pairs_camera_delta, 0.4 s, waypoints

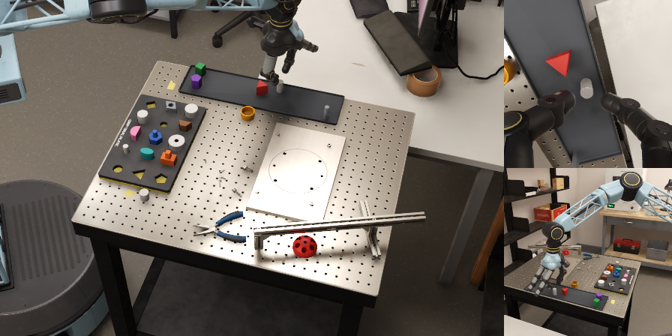R 77 -260 2092, 2 62 79, 58 -65 49, 29, tips 0 -27 176, 30 125 157, 0 25 178, -30 123 159. Base. Camera 2383, 1 -64 -76

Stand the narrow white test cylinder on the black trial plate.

position x=+0 y=+13 z=+15 rotation rx=-0.4 ry=+0.2 rz=+0.2 grip=+1 thumb thumb_x=+0 thumb_y=-1 thumb_z=+0 index index_x=+0 index_y=-1 index_z=+0 middle middle_x=+0 middle_y=+0 middle_z=+0 ring ring_x=+0 ring_y=+2 ring_z=-2 | base forward=+0 left=+0 turn_left=+0.0
